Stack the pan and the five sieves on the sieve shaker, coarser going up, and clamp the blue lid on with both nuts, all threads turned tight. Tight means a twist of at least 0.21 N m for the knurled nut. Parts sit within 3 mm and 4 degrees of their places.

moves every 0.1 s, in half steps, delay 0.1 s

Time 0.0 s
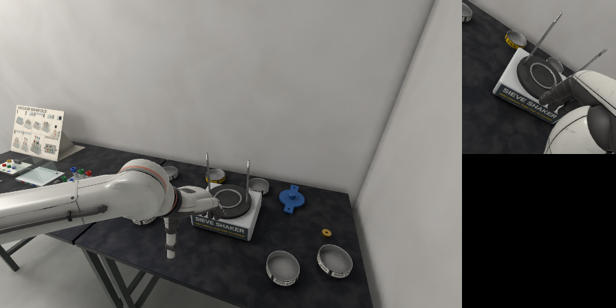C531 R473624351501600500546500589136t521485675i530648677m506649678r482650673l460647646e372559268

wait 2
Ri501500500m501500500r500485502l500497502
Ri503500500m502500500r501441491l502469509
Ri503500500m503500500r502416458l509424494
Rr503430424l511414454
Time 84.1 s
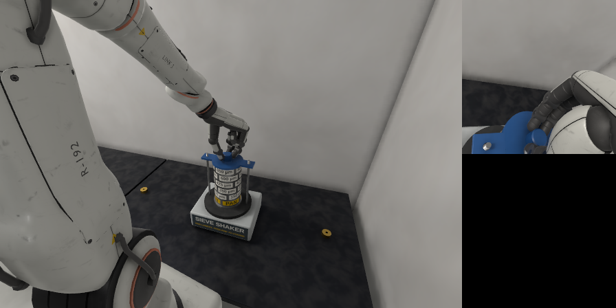C531 R498594409501600502580498560019t521546676i533585677m509589678r485561579l469560572e459484292

hold
Rt500511497i500497499m500492497
Rt501500500i500499500m500499500
Rt500499500i500501500m500501500
R502494499
R502478499i500501500
R498460501t500500499i500501500m500501500
R488456507500498500500t500493500i500510500m500507500r500499502l500499502
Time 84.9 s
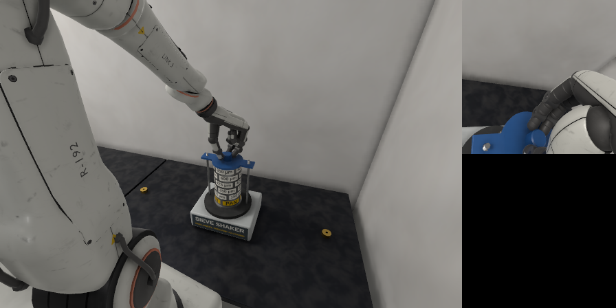C531 R498592409501600502580498560024t522544676i533586677m509591678r485561579l469560572e459484291

R473462514499494498500t500488501i500514501m500511500r501495505l502496504
R450476529499490498500r500497508l501498506
R427490541499486498500m500504500r500499505l502497506
R417508544499484498500i500502500r500500504l501499508
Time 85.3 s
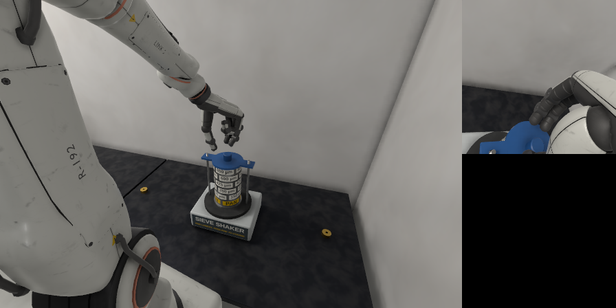C531 R492584412502600502578497563044t521534676i533599678m509600678r486557584l469556576e459484290

R410522543500484500500t500499500r500500503
R413536537501484502500r500500503
R413544537501484502500r500500503l500500502
R416548533501484502500r500500503
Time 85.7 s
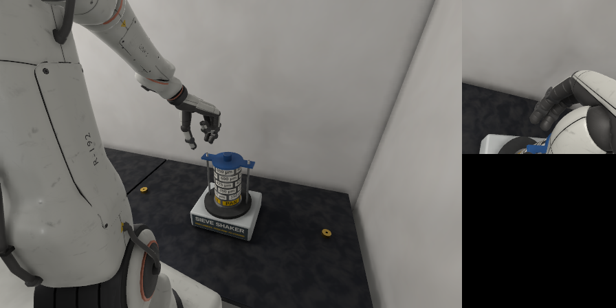C531 R472588422503600502570497572047t521532677i533601678m509601678r486557589l470555583e458485299

R417552531502484504500r500500503
R417554528502486504500r500500503
R417556528499486503500
R419558527499486503500
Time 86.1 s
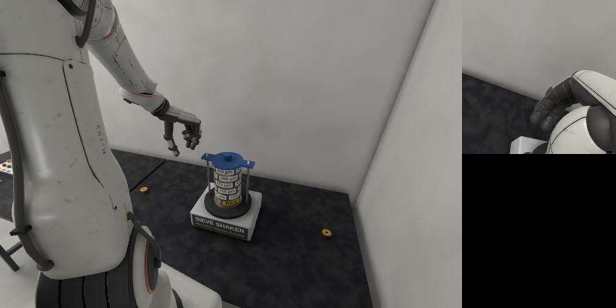C531 R454600429502600502561497579047t521532677i533601678m509601678r486557593l469555585e455487310

R421558526502486504500
R422558523502486504500
R422558523501486502500
R422560523501486502500
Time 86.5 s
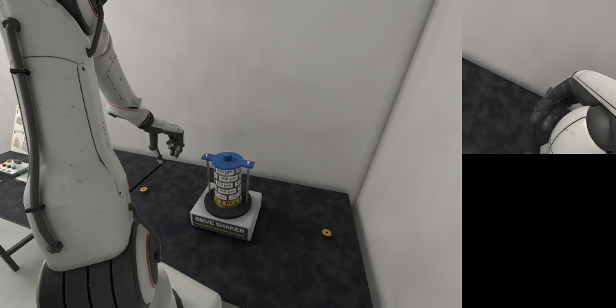C531 R435613436502600501552498585047t521532677i533601678m509601678r486557594l469555585e448491323

R420562524500486504500
R424562522500486504500
R426562523501486502500
R428564522501488502500
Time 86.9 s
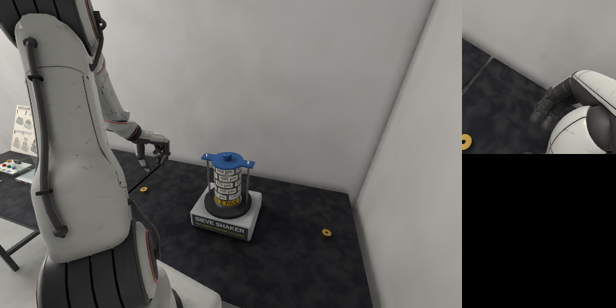C531 R417627441501600500543500590047t521532677i533601678m509601678r486557594l469555585e439499335

R428568522501488502500
R438572519501488502500
R447572515502490504500
R471560509502494504500
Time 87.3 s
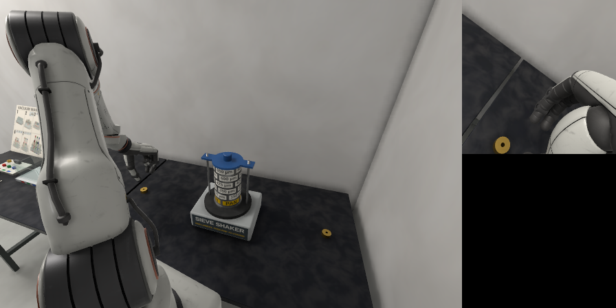C531 R401642446501600499534500594048t521532677i533601678m509601678r486557594l469555585e430510345

R490542503
R500522500
hold
hold
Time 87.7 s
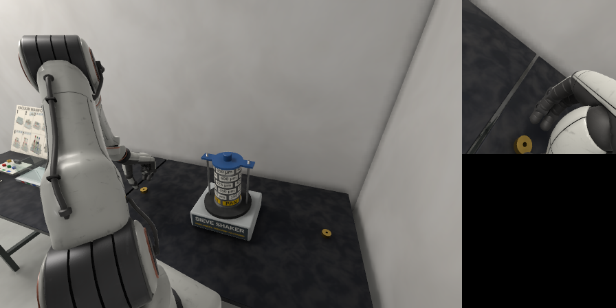C531 R397653448500600499532501595048t521532677i533601678m509601678r486557594l469555585e426516350

hold
hold
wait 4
R499514498
R499530498t500502500i500498500m500498500
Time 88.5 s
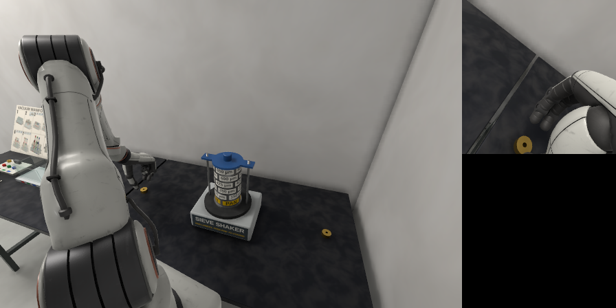C531 R397653448500600500532500595048t521532677i533601678m509601678r486557594l469555585e426516350

R499540498t500505500r500500499
R499538498t500502500r500499500
R500530496t500506500i500494500m500494500r500499500
R501520497t500510500i500489500m500488500r500500501
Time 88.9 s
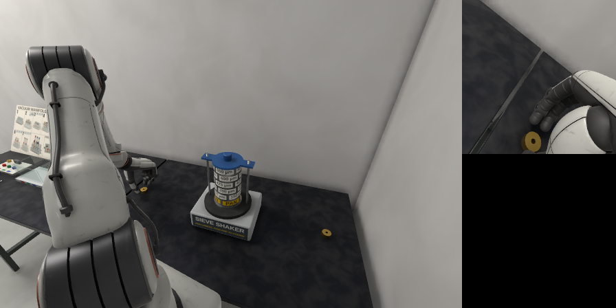C531 R396661448500600499532501595042t522536677i533599678m509599678r486557594l469555585e425521353

R502508499t500511500i500489500m500488500r500501500
Rt500510500i500489500m500489500
R501498497t500506498i500499499m500498498r500500498l501501499
Rt501516494i499497497m500494495r500500496l501501496
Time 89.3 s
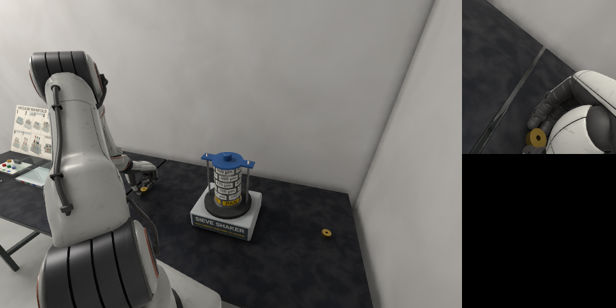C531 R396664448500600500532500595024t522543677i533587678m509589679r486557594l470555585e424523354

Rt502525490i498493496m499490493r500500496
Rt502522492r500500496l501501496
R502494499t501522493i499489497m499486495r500500496l501501496
R504480498i499488497m500486495r500500496
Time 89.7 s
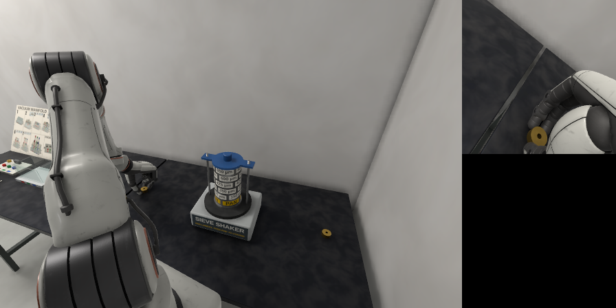C531 R396664448500600500532500595022t523547675i533588677m508591677r486557590l470556580e424523354

R507462496r500501496l500501497
R519438490500502500500r500501496l500501497
R536424483500506500500
R551416477500508500500i498490497r499501496l500501497
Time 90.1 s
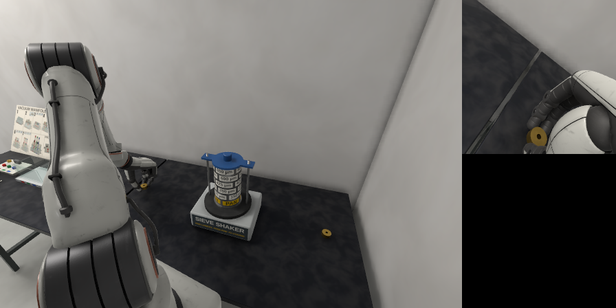C531 R398657447500600500532500595021t523546676i534587677m509590677r486558584l470558576e426518351

R561418474499508498500
R567420473499508498500
R571422472498510501500t500523493r500502498l500501499
R574424470498512501500
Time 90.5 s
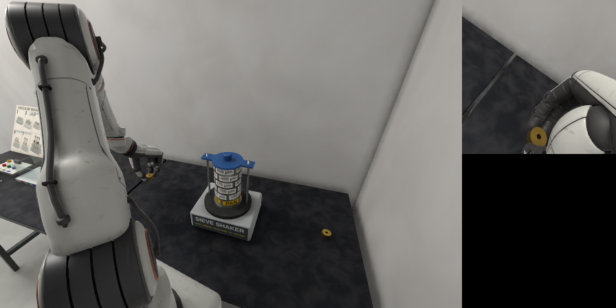C531 R411639442500600501538499593022t523546676i534587677m509590677r486558581l469559573e435504341

R574426470497510499500
R574428470497510499500
R576426469499510498500
R576426469499510498500
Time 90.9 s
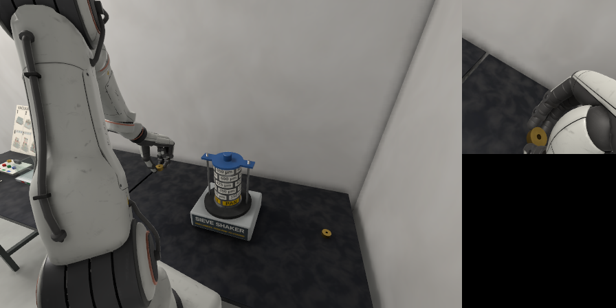C531 R427623436499600501545500589022t522546676i533587677m509590677r486560580l469560573e445494328

R574428470497510499500
R576428469497512499500
R578428468499512498500
R578428468499512498500
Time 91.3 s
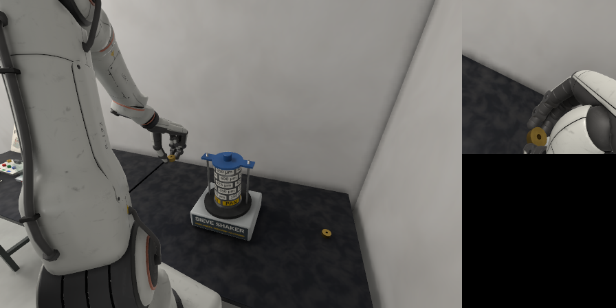C531 R443608430499600501552500585022t522546676i533587677m509590677r486560580l469560573e453488314

R580430467497510499500
R579432470497510499500
R582436468499512498500
R583442465499512498500
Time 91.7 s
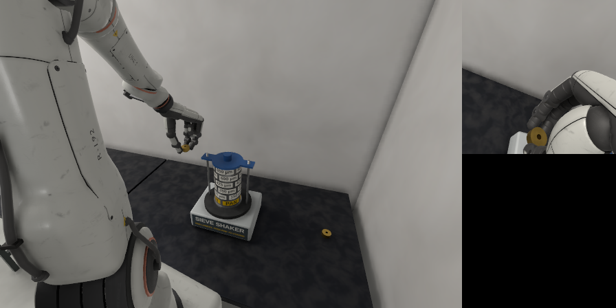C531 R460593423499600500559500581022t522546676i533587677m509590677r486560580l469560573e458485300

R579454465499510498500
R566472472499508498500
R550488478499506498500
R526496489
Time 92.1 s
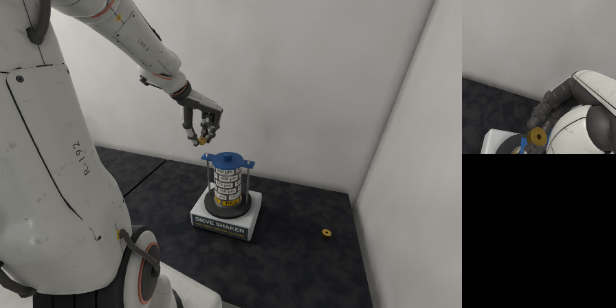C531 R477583416499600501565500576022t522546676i533587677m509590677r486560580l469560573e459484290

hold
hold
R500498500499500498500
R502498499
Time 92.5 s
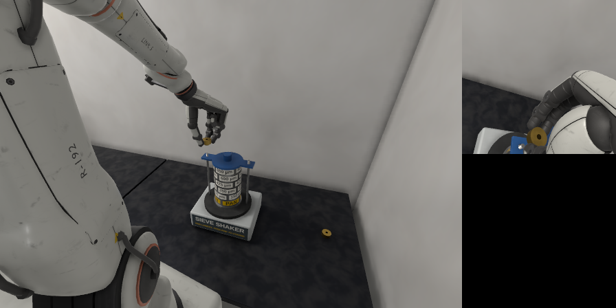C531 R480583415500600500566500575022t522546676i533587677m509590677r486560580l469560573e459484289

hold
R501502497
R501520497
R498536496
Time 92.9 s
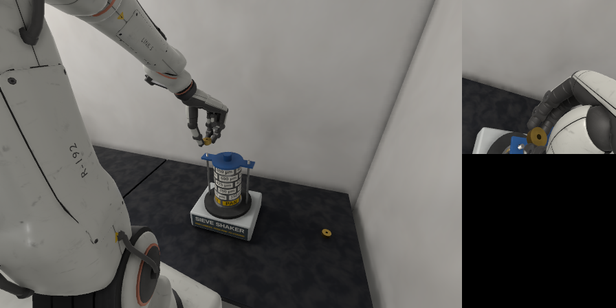C531 R480583415500600500566500575022t522546676i533587677m509590677r486560580l469560573e459484289

R500536496
R501524497
R502518499
R501518497
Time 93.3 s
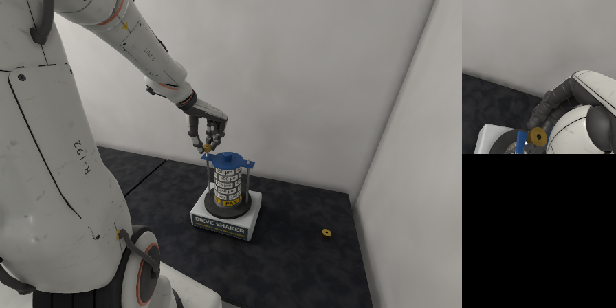C531 R480590415500600500566500575022t522546676i533587677m509590677r486560580l469560573e459484292

R501516497
R501510497
R502504499
hold
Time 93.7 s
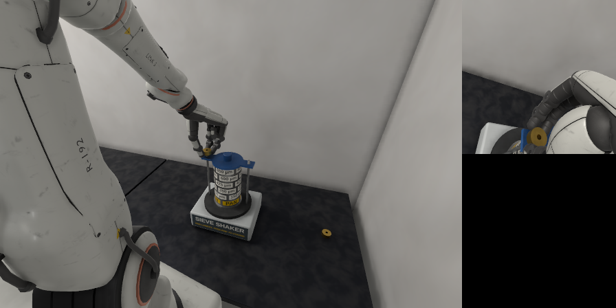C531 R479593415500600500566500575021t522545676i533587677m509590677r486560580l469560573e459484293

hold
R504500498
R504496500500506500500
R504496500500538500500
R504496500500574500500
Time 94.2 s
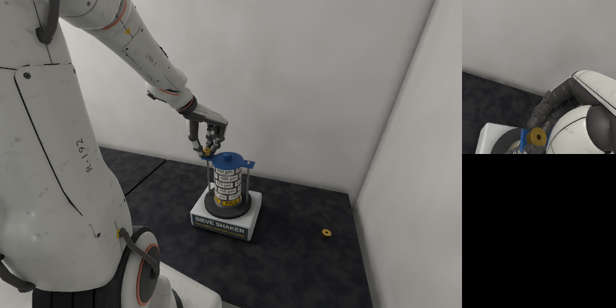C531 R480593415500600500567500574022t522545676i533586677m509589677r486560580l469560573e459484294

R504496498499592498500
R504496498499598498500
R504496498497600499500
R503496496497604499500
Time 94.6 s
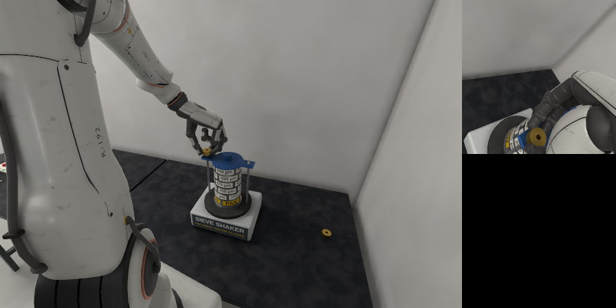C531 R480593415500600501598500519022t522545676i534586677m509589677r486560580l469560573e457486309

R502496495497610499500
R500496496497610499500
R499496494496608502500
R497496495498608501500
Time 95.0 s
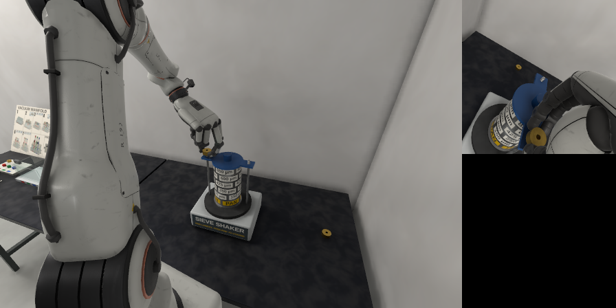C531 R480593415501600501581500442022t522545676i534587677m509589677r486560580l469560573e456495332

R497496495498608501500
R495496496499606503500
R495496496500604504500
R494496497500604504500t498523492r499501499
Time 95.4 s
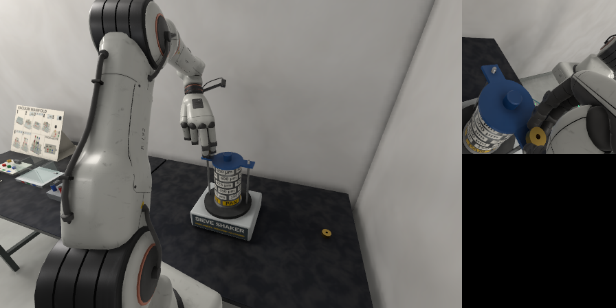C531 R481593415502600500513500401022t523545676i534587677m509589677r486560580l469560573e463505347

R494496497501594502500t498515495i499493498m500492497
R492496498501578502500t500504499i500498499m500498499r500500499
R492496498502556504500t500499500i500501500m500501500r501499500
R493496499503530505500t500499500i500502500m500502500
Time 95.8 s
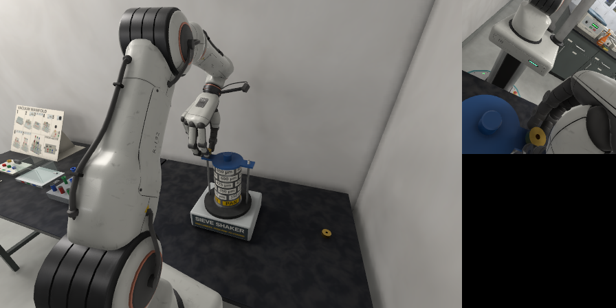C531 R481593414502600499445500417023t523544676i534587677m509589677r486561579l469560572e472507348

Rt499500499i499502500m500503500
R498498496503500501500t499500499i499502500m500503500
Rt499497499i500505500m500504500r500499502l500499502
Rt498497500i500505500r499499505l501497507
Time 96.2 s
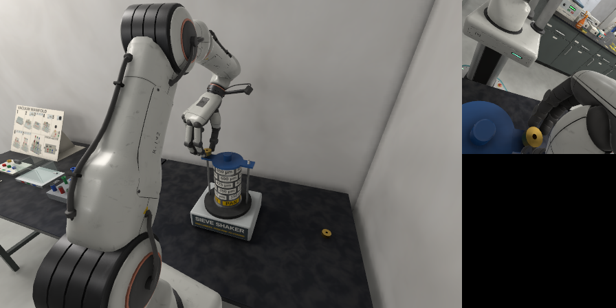C531 R480593415500600499434500425029t524541676i534590678m509592677r487560580l469560572e473506346

Rt498497500r499499505l500498505
Rm500501501r499499509l501498507
Rt499499501l501499506
Rr500499506l501498504
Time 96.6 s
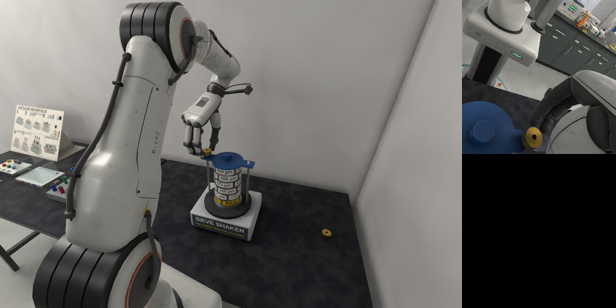C531 R480593415500600500434500425037t522537676i534595678m509595677r486558586l469557579e473505346

Rr500500503l500500502
Rt500501500r500500503l501500502
Rr500500502
R501500497500498500500
R503500496500472500500
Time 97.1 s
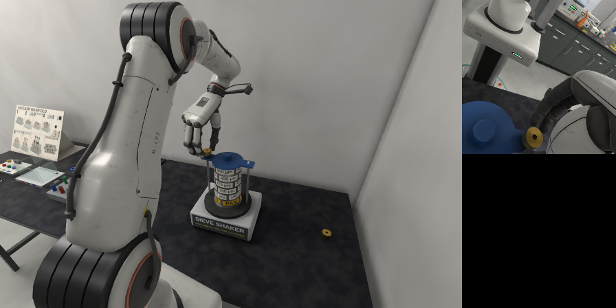C531 R480593415500600500434500425037t521537677i534595678m509595678r486557593l470556585e473505346

R503498496501434502500
R499498498500408500500
R500500500499400498500
R500500500499398498500
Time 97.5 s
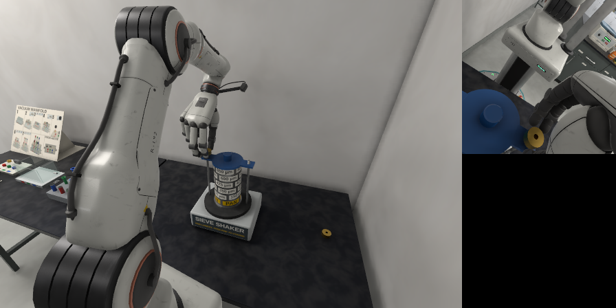C531 R480593415499600501471500404037t521537677i534595678m509595678r486557594l470556585e469507348

R502498499499396498500
R501498497499396498500
R501498497499396498500
R501498497499396498500
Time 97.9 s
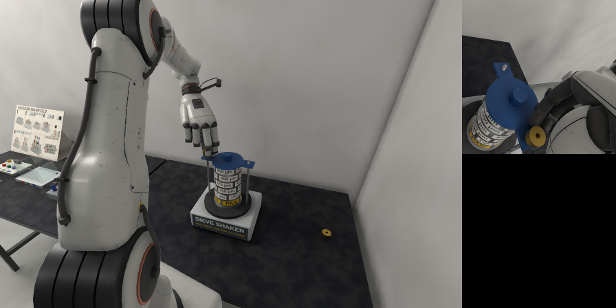C531 R480593415499600500546501411037t521537677i534595678m509595678r486557594l470556585e460501342

R501496497502398499500
R498496496502396499500
R497496495502398499500
R498498496502398499500
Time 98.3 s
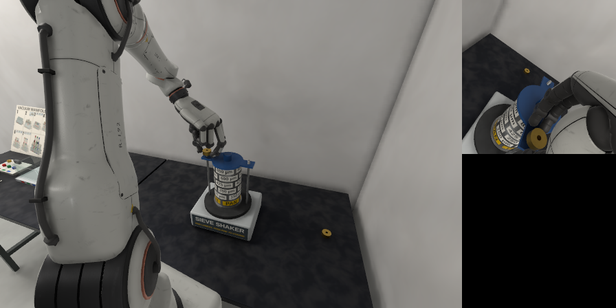C531 R480593415499600500596500470037t521537677i534595678m509595678r486557594l470556585e456491325

R500498496503400501500
R499498494503404501500t500506500i500496501m500494500
R499498494503408501500i500491501
R502498495503418501500t500506500i500490500m500494500
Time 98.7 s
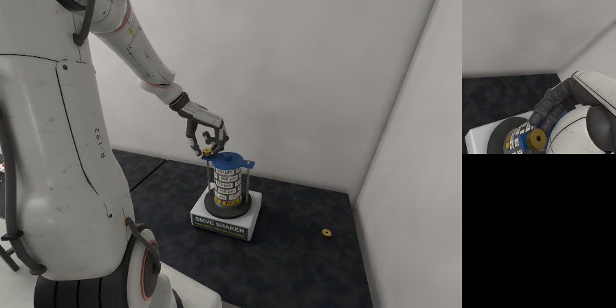C531 R480593415500600499590501544035t521538677i534595678m509594678r486557594l470556585e458485303

R503496496503454501500t500500499m500494500
Rt500511497i499497498m500495498r500500498l500500498
Rt501522494i498493497m500492496r500500496l500500496
Rt501525493i498492497m499491495r500500496l501500496
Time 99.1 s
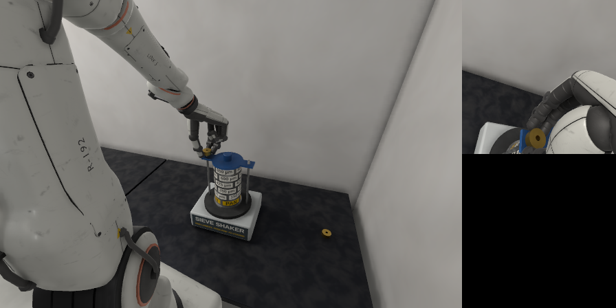C531 R480593415500600499566501575025t522541677i534586678m509588679r486557593l470556585e459484294

R501496497503510501500t501519495i499494498m499493497r500500496l501501496
R502498499502544499500t501521493i499492497m499491496r500500496l501501496
R503498501500578500500t501522493i499491497m500490496r500501496
R503498501499592498500t501524492i498489497m500489495r500501496l500501497
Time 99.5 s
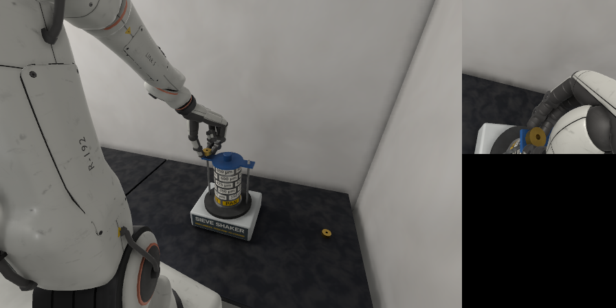C531 R480593415500600500576500564022t522544676i534587678m508589678r486557588l470557579e459485296

R504496500499598498500t502525492m500488495r500501496l500501497
R504496500497604499500r500501496l500501497
R504496500497608499500i498490496r500501496l500501497
R506496499497610499500
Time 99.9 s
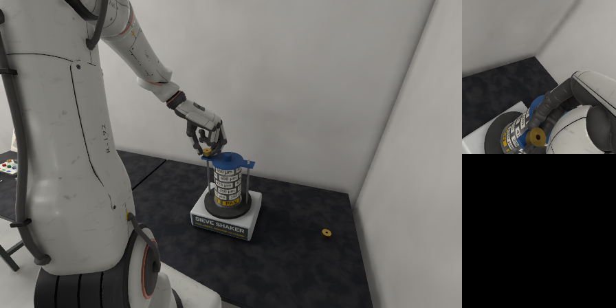C531 R480593415500600501600500497022t522544676i533586678m509588678r486558583l470558575e456488316

R505496497497610499500r499502498l500501498
R505496497498608501500
R504496495498610501500
R504496495498608501500
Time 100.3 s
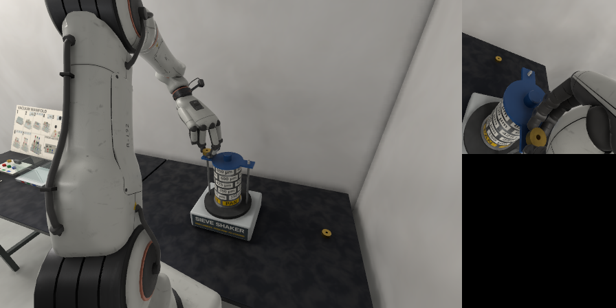C531 R481593415501600501565500424022t521544676i533586677m509589678r486560580l469559573e458498338

R503496496499608503500r500502499
R502496495499606503500
R502496495499604503500
R500496496501592502500t501514496i499494498m500493497r499500500
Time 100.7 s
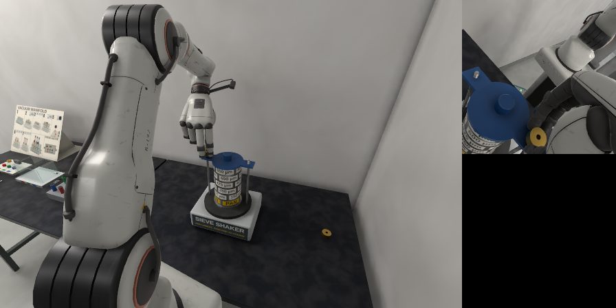C531 R481594415501600500488500401022t521544676i533586677m509589678r486561579l469559572e466507348

R500496496501574502500t500501500i500499500m500499500r500499500
R500496496502540504500t500499500i500501500m500501500
R500496496502490504500t500499500i500502500m500502500
R499496498502446504500t500499500i500502500m500502500
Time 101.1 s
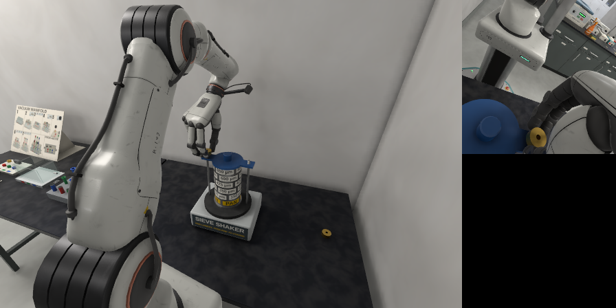C531 R481594414501600499439500421025t521542677i534587678m509590679r486560579l469559572e473506347

R498498501501416502500t500498500i500503500m500502500
R500500500500402500500t500495500i500505500m500505500r500498503l500499502
R499500498500394500500t500496500i500505501r500497509l501497508
R499500498500392500500l500499506
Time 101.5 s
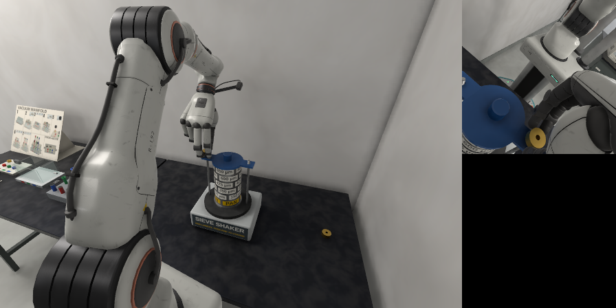C531 R481593415499600501490501401031t521540677i533591677m509593678r486560580l469559573e467506348

R500498500499390498500i500502500r500499505l501499503
R500498500499390498500r500500503l501498504
R499498498499392498500i500501500r500500503l501498504
R498496496502392499500i500501500r500500503l501499505
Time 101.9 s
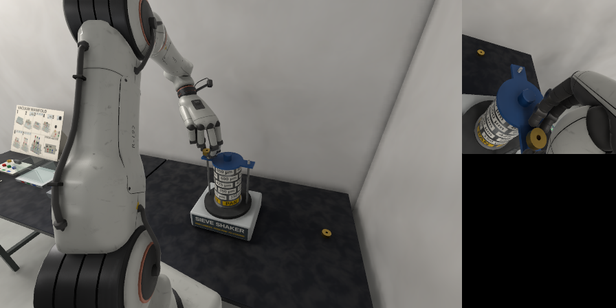C531 R481594415499600500567501426037t521537677i534595678m509596678r486557588l469556579e458498338

R498496496502392499500r500500503
R498496496502392499500r500500503
R496498497503398501500
R497498495503400501500t500503500i500498500m500496500
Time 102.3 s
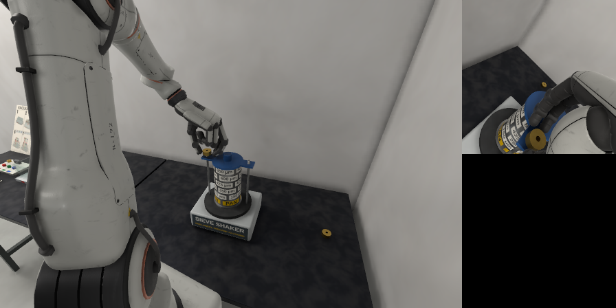C531 R481593415500600499600500498037t521537677i534596678m509596678r486557593l470555584e456488317

R497498495503404501500t500509500i500492500m500491500
R497498495503406501500t500503499i500499500m500498499
R500496496503434501500t501511498i499495499m500495498r500500498l500501498
R501496497503472501500t502519494i499493497m500492496r500500496l501500496
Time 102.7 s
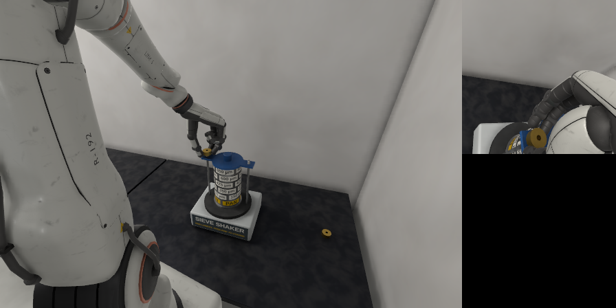C531 R480594415500600499575501566027t521542677i534591678m509591678r486557594l470555584e459485297

R502498499t502526491i499488496m499488495r500500496l501501496
Rt502524492i499491497r500500496l501501496
Rt502524492i499491498m499488496r500500496l501501496
R503496501502526499500m500488496r500500496
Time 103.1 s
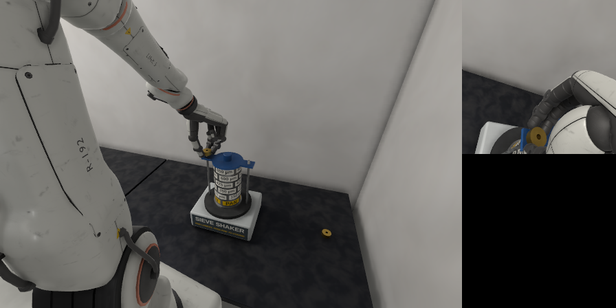C531 R480594414500600499566500575022t522545676i533588676m508590677r486557589l470556580e459484294

R504498500500564500500r500501496l500501497
R504498503500588500500t501524492r500501496l500501497
R505498502499598498500
R504498500499600498500i498493498r499501497l500501497
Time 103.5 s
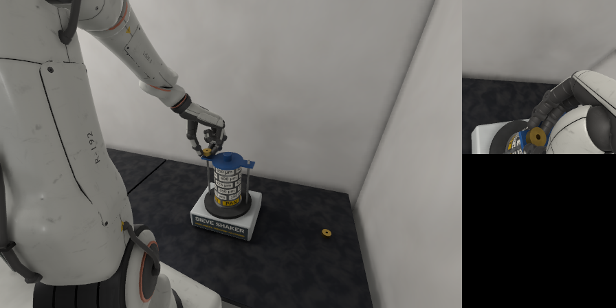C531 R480593415499600501590500543022t522545676i534587677m509589677r486558584l470558576e458485302

R504498500497604499500
R506498499497608499500r499502498
R505498497497608499500
R505498497497610499500
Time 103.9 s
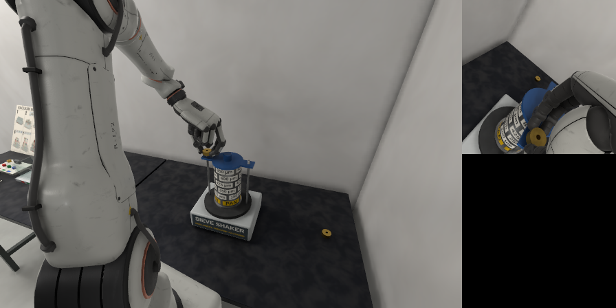C531 R480593415500600501594500467022t522545676i533587677m509589677r486559581l469559573e456491325

R504498495498610501500r500502498l500501499
R504498495498610501500
R503498494499608503500
R502498495499608503500
